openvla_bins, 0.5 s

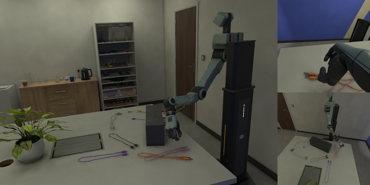R 270 311 1405, 37 92 9, -42 25 -87, 14, tips 23 33 128, 23 80 130, 8 52 89, -13 48 80. Base. Camera 1574, -5 -96 -26

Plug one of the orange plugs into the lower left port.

130 164 138 128 128 128 30 128 128 128 128 128 128 128 128 128 128 128 128 128 128 128
